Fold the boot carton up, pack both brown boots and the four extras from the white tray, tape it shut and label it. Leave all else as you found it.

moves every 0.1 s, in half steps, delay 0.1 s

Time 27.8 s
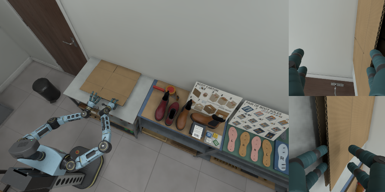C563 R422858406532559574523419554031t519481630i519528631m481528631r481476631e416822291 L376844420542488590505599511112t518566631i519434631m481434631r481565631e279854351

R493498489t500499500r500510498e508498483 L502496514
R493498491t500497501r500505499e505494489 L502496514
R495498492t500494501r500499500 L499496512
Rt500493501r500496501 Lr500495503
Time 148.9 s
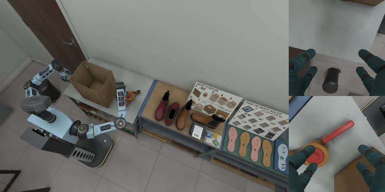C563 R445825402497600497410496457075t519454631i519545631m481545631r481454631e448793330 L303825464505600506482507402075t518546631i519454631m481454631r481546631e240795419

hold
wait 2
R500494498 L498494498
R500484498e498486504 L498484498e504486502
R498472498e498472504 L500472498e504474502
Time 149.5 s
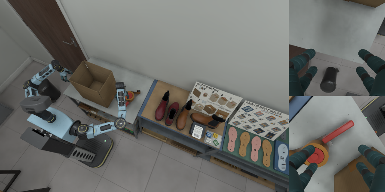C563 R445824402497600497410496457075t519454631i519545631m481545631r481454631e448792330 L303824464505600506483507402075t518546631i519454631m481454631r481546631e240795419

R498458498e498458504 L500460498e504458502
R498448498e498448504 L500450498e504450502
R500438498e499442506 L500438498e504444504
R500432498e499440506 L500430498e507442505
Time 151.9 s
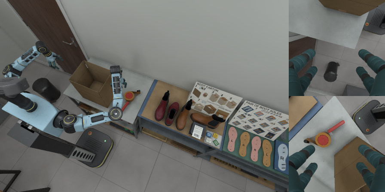C563 R445771402497600497410496457075t519454631i519545631m481545631r481454631e448738330 L303771464505600506483507402075t518546631i519454631m481454631r481546631e240740419

hold
hold
hold
hold
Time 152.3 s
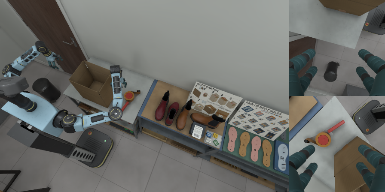C563 R445770402497600497410496457075t519454631i519545631m481545631r481454631e448738330 L303770464505600506483507402075t518546631i519454631m481454631r481546631e240740419

hold
B500499500
R498498498 B500496500
L500498498 B500492501
B501488501
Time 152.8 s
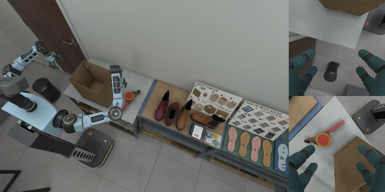C563 R446770402497600497410496457075t519454631i519545631m481545631r481454631e449738330 L303771464505600506483507402075t518546631i519454631m481454631r481546631e242740418

B501484501
B501480502
B501476502
B502472502
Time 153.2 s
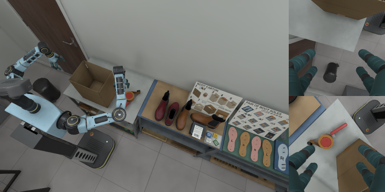C563 R453770399497600497410496457075t519454631i519545631m481545631r481454631e457738327 L311770460505600506484507402075t518546631i519454631m481454631r481546631e249740415

B502469503
B502465504
B502462503
B503459503
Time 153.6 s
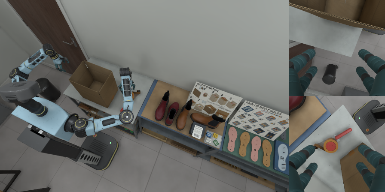C563 R466770395497600497410496456075t519454631i519545631m481545631r481454631e470738323 L323771455505600507485507401075t518546631i519454631m481454631r481546631e261740409

B503456504
B503452504
B503449504
B503447505
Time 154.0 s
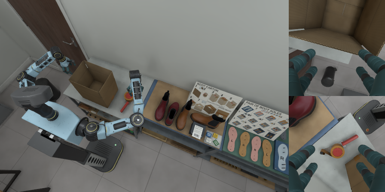C563 R484770389497600497411496455075t519454631i519545631m481545631r481454631e489738318 L340771448505600507486507401075t518546631i519454631m481454631r481546631e279740401

B503445505
B504442505
B504439505
B504437506
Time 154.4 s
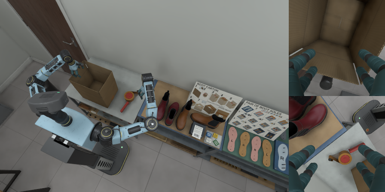C563 R506770383497600497412496453075t519454631i519545631m481545631r481454631e512738311 L361770439505600507487507401075t518546631i519454631m481454631r481546631e301740391

B504436506
B504435506
B504433506
B504431506
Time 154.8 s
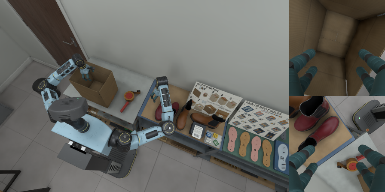C563 R531770376497600497412496452075t519454631i519545631m481545631r481454631e538738304 L385770429505600507489507401075t518546631i519454631m481454631r481546631e326740380

B504430506
B504430506
B505430506
B505429506
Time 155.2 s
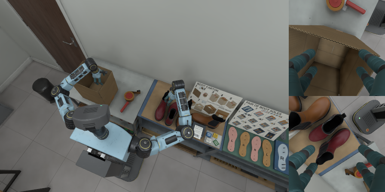C563 R558770368497600497413496450075t519454631i519545631m481545631r481454631e566738297 L411770419505600507491507401075t518546631i519454631m481454631r481546631e352740369

B505429506
B504429506
B504429506
B504429506
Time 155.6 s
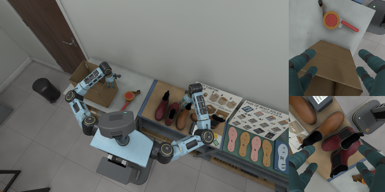C563 R585770362497600496414496449075t519454631i519545631m481545631r481454631e595738290 L438770410505600507493507401075t518546631i519454631m481454631r481546631e380740359

B505430506
B504432506
B504433506
B504434506
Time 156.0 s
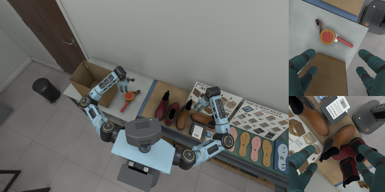C563 R609770356497600496415496447075t519454631i519545631m481545631r481454631e616738286 L461770402504600507494507400075t518546631i519455631m481454631r481546631e400740351

B504435506
B504437506
B504440505
B504442505
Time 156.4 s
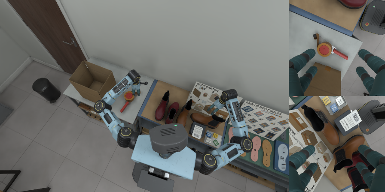C563 R637770350497600496416496446075t519454631i519545631m481545631r481454631e649738280 L488770393504600507496507400075t518546631i519455631m481454631r481546631e431740340

B503444505
B503446505
B503449504
B503452504
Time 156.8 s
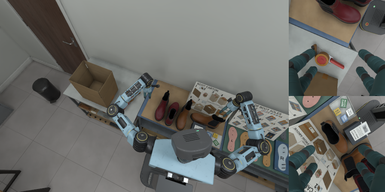C563 R658770346497600496417496445075t519454631i519545631m481545631r481454631e671738276 L508770387504600507497507400075t518546631i519454631m481454631r481546631e453740333

B503455504
B503459504
B502462503
B502465503
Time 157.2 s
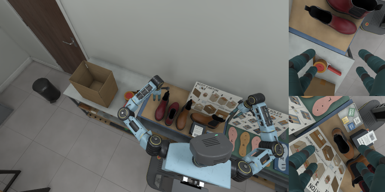C563 R675770343497600496417496444075t519454631i519545631m481545631r481454631e688738273 L525770382504600507499507400075t518546631i519454631m481454631r481546631e469740328

B502468503
B502472503
B501476502
B501480502
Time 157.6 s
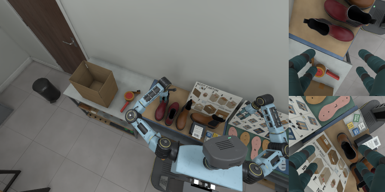C563 R686770341497600496418496443075t519454631i519545631m481545631r481454631e700738271 L536770379504600507499507400075t518546631i519454631m481454631r481546631e481740325

B501483501
B501487501
B500491501
B500495501
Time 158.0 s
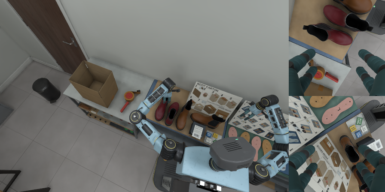C563 R691770340497600496418496443075t519454631i519545631m481545631r481454631e705738270 L541770378504600507500507400075t518546631i519454631m481454631r481546631e486740323

hold
hold
hold
hold
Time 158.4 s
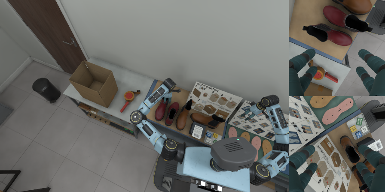C563 R691770340497600496418496443075t519454631i519545631m481545631r481454631e706738270 L540770378504600507500507400075t518546631i519454631m481454631r481546631e486740323

hold
hold
R486502500500494500500e497494508
R468506505500486500500e495488513
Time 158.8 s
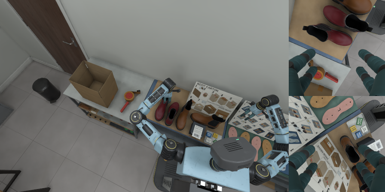C563 R691770340497600496419496442075t519454631i519545631m481545631r481454631e706738270 L541770378504600507500507400075t518546631i519454631m481454631r481546631e486740323

R441518512500476502500e492486519
R422534519500466504500e485494530
R404558522498458504500
R396582523498454504500
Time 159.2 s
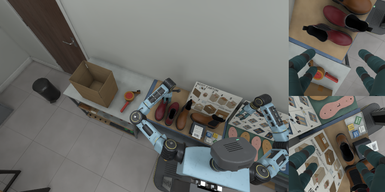C563 R679776344497600495430495428075t519454631i519545631m481545631r481454631e704737275 L541770378504600507500507400075t518546631i519454631m481454631r481546631e486740323

R400604523498456504500
R408618520500460504500
R423616516500466504500
R439608511502474504500
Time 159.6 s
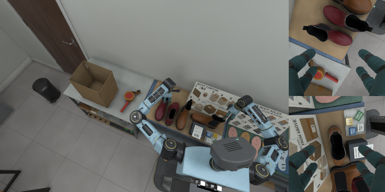C563 R662795348496600493450492414075t519454631i519546631m481545631r481454631e697745282 L540770378504600507500507400075t518546631i519454631m481454631r481546631e486740323

R456584507502482504500
R472558503502488502500
R486532502
hold
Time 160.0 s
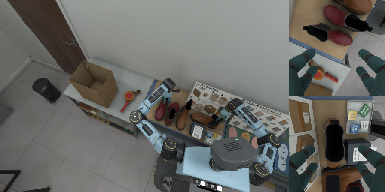C563 R656807349496600493458492409075t519454631i519546631m481545631r481454631e693750284 L540770378504600507500507400075t518546631i519454631m481454631r481546631e486740323

hold
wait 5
R502498496
hold
hold
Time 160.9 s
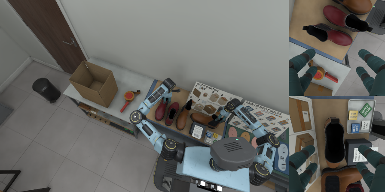C563 R656807349496600494458492409075t519454631i519546631m481545631r481454631e693750284 L540770378504600507500507400075t518546631i519454631m481454631r481546631e486740323

R502500498
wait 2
R500508498
R500520498
R500542498500498500500
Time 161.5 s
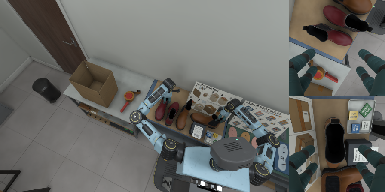C563 R656808350496600494458492409075t519454631i519546631m481545631r481454631e692750284 L540770378504600507500507400075t518546631i519454631m481454631r481546631e486740323

R500560498
R500576498
R500584500
R498578498e480522504
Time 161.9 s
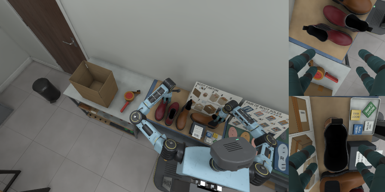C563 R656819350496600493459492409075t519454631i519546631m481545631r481454631e690755284 L540770378504600507500507400075t518546631i519454631m481454631r481546631e486740323

R500562498t500505500i500496500m500496500r500505500
R500540498
R500522498t500505500m500496500r500505500
Rt500505500i500496500m500496500r500505500
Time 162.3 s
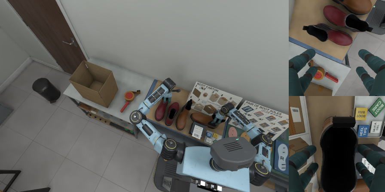C563 R656829350496600493459492409068t519458631i519543631m481543631r481458631e688757285 L540770378504600507500507400075t518546631i519454631m481454631r481546631e486740323

Rt500505500i500496500m500496500r500505500
Rt500505500i500496500m500495500r500505500
Rt500505500i500496500m500495500r500505500
Rt500505500i500495500m500495500r500505500
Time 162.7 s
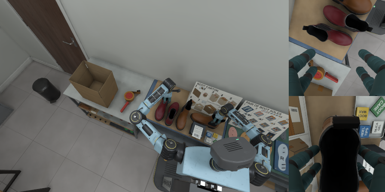C563 R656830350496600493459492409059t519464631i519539631m481538631r481463631e688757285 L540770378504600507500507400075t518546631i519454631m481454631r481546631e486740323

Rt500505500i500495500m500495500r500505500
Rt500502500i500495500m500495500r500505500
Rt500499500i500500499m500495500r500505500
Rt500499500m500500499r500501500
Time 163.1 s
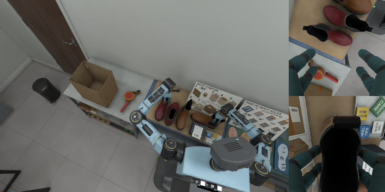C563 R656830350496600493459492409054t519466631i519536631m481534631r481468631e688757285 L540770378504600507500507400075t518546631i519455631m481454631r481546631e486740323

Rt500514497i500479496m500480496r500519496
Rt500528492i500460486m500461485r500538485
Rt500536485i500448474m500449473r500550472
Rt500534486r500548473
Rt500532487m500452474
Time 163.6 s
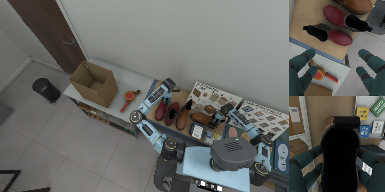C563 R656830350496600493459492409044t519472630i519531631m481530631r481472630e688757285 L540770378504600507500507400075t518546631i519455631m481454631r481546631e486740323

R500490496i500452475
R500478496
R502456496
R502434498500500502500 L502498496
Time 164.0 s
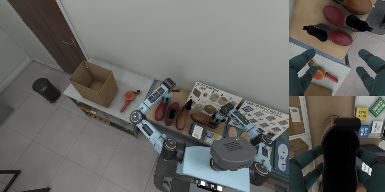C563 R656827350496600493459492409043t519472630i519531631m481530631r481472630e688756285 L540770378504600507500507400075t518546631i519454631m481454631r481546631e486740323

R502402496 L514498497500492500500
R500376496 L530500497500482498500
R502354496 L554504496500468496500
R502342498 L578510498502454496500
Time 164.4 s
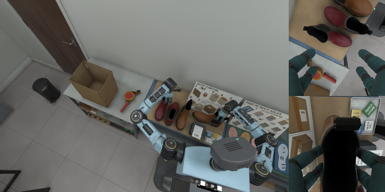C563 R656808350496600494459492409043t519472630i519531631m481530631r481472630e692750284 L545771378504600507509507401075t518546631i519454631m481454631r481546631e489741325

R504336496 L602520497501440494500e563510541
R503336492e511436513 L619530499501430492500e573512542
R504338481e515420506 L623546499501426492500e579518540
R507342471500498502500e520406498 L620558497501428492500
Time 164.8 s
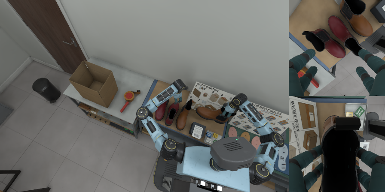C563 R657781349496600494459492409043t519472630i519531631m481529631r481472630e695739286 L563776379505600509546506411075t518546631i519454631m481454631r481546631e500744332

R511346455500496502500e526394483 L614572496501432490500e558522518
R516354440500492502500e529388467 L608580496501436490500e584544515
R518362426500490500500e531392450 L602590497501438490500e585552507
R521374415498486500500e528404441 L596596496499442492500e587556501
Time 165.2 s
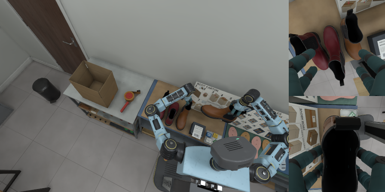C563 R659756341496600494463493407043t519472630i519531631m481529631r481472630e700721281 L583789379505599510577502436075t518546631i519454631m481454631r481546631e514750335

R523390413498484502500e525424437 L586592497501450492500
R521410417498484502500e522444439 L570582496501458494500
R517436434498488502500e517466452 L552562498501468494500
R511458451498492502500e512484466 L534546498502478496500
